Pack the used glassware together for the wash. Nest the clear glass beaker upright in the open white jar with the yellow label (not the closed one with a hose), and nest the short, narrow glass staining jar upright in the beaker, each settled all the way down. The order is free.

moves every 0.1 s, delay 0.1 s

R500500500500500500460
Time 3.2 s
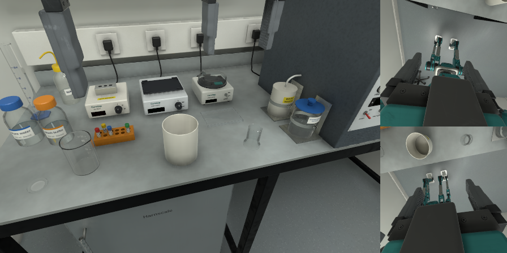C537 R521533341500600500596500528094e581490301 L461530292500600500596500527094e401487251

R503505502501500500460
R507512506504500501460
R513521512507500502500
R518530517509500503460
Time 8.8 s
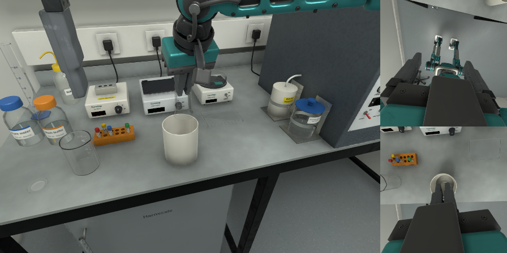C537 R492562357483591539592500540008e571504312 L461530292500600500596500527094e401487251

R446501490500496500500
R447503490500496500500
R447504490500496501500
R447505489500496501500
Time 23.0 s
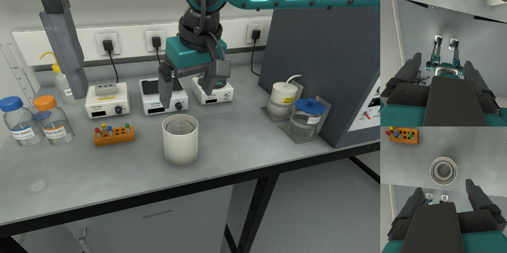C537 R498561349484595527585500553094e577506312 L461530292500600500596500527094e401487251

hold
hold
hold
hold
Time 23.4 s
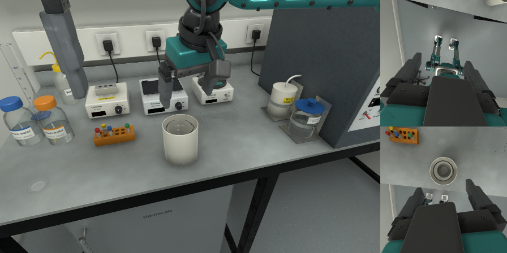C537 R498561349484595527585500553094e577506312 L461530292500600500596500527094e401487251

done
